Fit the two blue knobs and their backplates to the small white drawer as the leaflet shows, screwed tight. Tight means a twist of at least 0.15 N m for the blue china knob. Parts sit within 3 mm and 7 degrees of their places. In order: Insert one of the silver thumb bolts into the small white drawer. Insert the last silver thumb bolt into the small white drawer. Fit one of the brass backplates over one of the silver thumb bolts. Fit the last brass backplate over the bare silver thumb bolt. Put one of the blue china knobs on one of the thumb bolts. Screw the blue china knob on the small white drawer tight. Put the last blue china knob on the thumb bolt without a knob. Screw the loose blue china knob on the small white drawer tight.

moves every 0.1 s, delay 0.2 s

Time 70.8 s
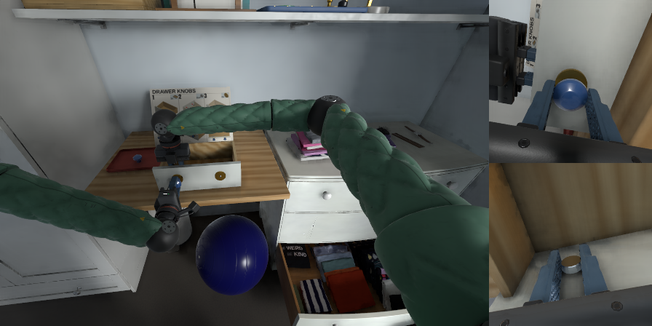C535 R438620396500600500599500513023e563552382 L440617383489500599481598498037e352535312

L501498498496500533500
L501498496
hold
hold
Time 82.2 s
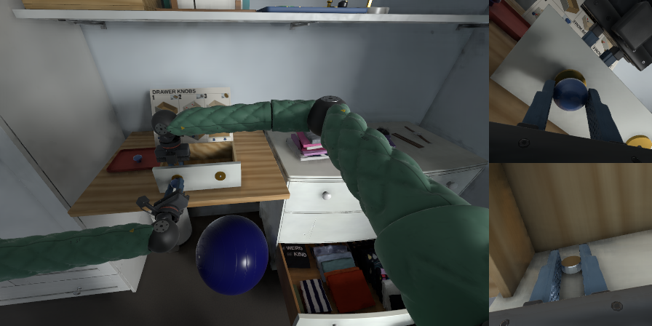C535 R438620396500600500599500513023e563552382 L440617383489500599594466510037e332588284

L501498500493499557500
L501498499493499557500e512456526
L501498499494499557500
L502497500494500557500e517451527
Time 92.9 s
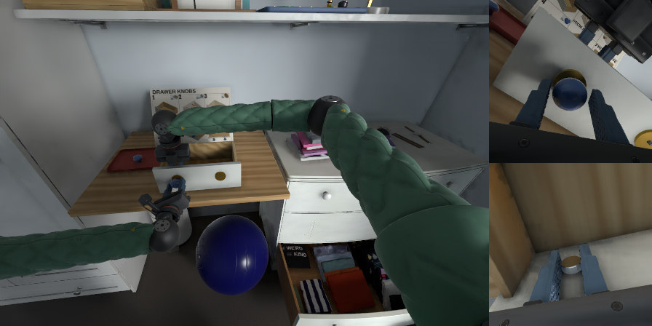C535 R438620396500600501599500513023e563552382 L440617384488501599579440510046e332596281

L501499499508500442500
L502499499507500442500e508539481
L502499499507500443500
L502498499506500455500e509531486
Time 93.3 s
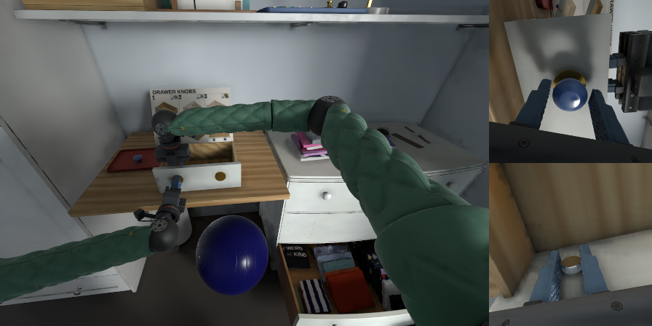C535 R438620396500600501599500513023e563553382 L439618384488501599510401502046e334612273

L501499499504500477500
hold
hold
hold
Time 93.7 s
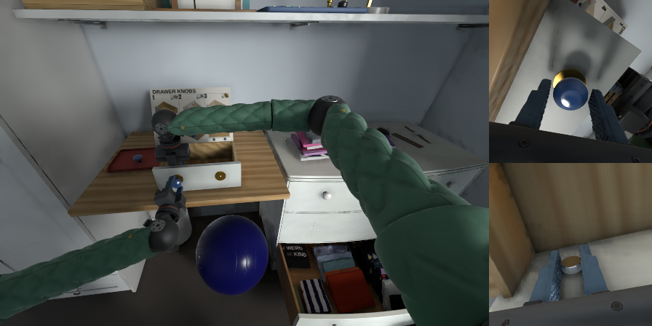C535 R438620396500600500599500513023e563552382 L440617384488500599469405496046e336620269

L501498499500500501460
L501498499500500500460
L501498499500500500460
L501499499500500500460
hold
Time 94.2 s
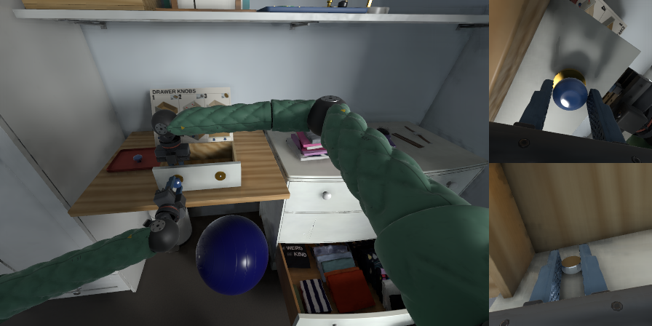C535 R438620396500600500599500513023e563552382 L439617384488500599469405496037e336620268

hold
L501499499498500513500
L502499499496500534500e495476514
L502499499494500550500
L502499499493500557500e493460523
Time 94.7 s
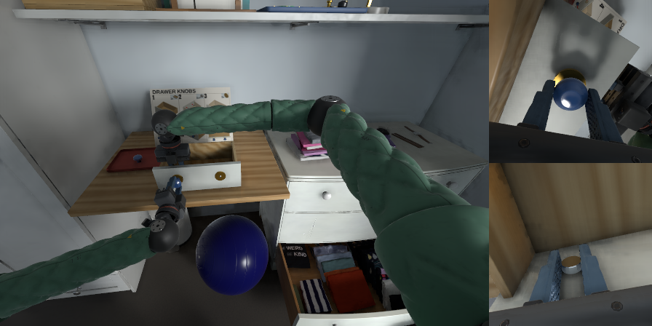C535 R438620396500600500599500513023e563553382 L439617384488500599489401498037e335616270

L501499499492500557500
L501498499492499558500e496459524
L501499499493499557500
L501499499493499557500e501462523
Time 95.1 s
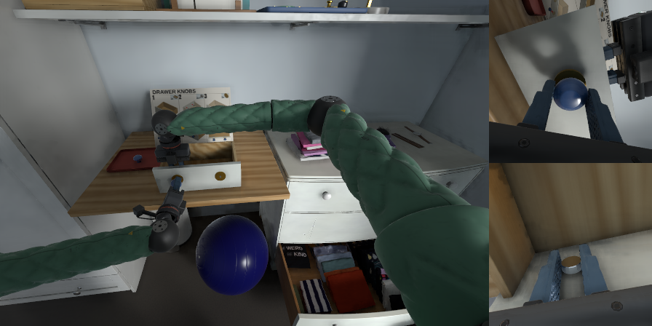C535 R438620396500600500599500513023e563553382 L440617384489500599565424507037e332600279

L501499499493500557500
L501498500492499558500e504458524
L501498500493499558500
L502498500493499557500e509456526
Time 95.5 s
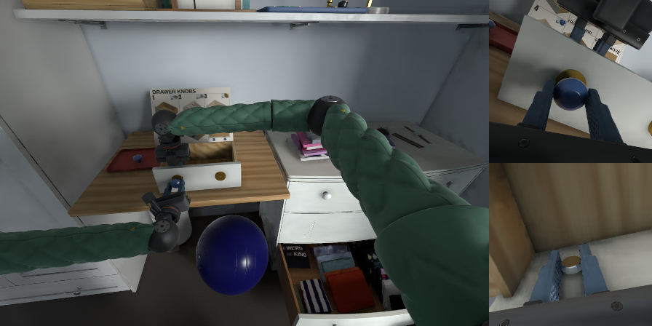C535 R438620396500600500599500513023e563552382 L440618383489500599599497511037e333583287

L501498499493500558500
L502497499493500557500e516452527
L502498499494500557500
L502498499494500558500e523448529
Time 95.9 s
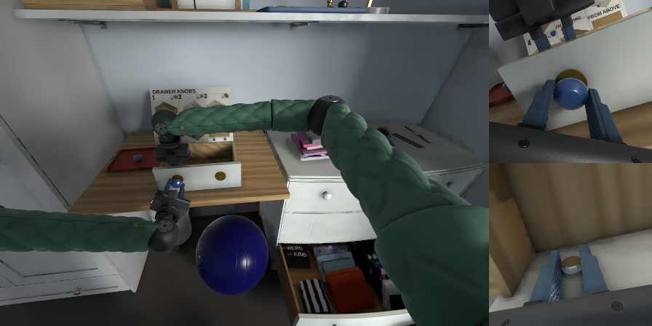C535 R438620396500600500599500513023e563552382 L439618383488501599570571508037e337565297

L502498499493500557500
L502497499493500558500
L502498499493500558500e539444530
L502498499493500558500
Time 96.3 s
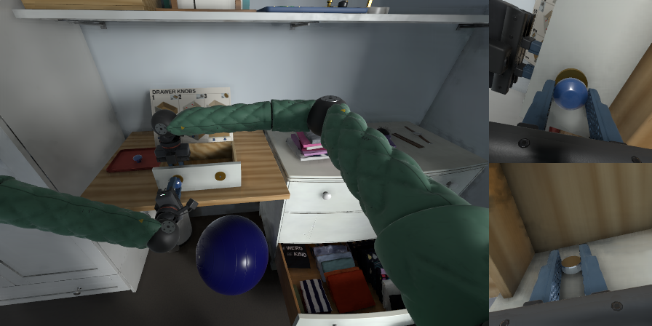C535 R438620396501600500599499513023e563552382 L439617383488500599497600499037e347543308

L502498499494500545500
L502498499497500524500
L501499499499500506500
L501499499
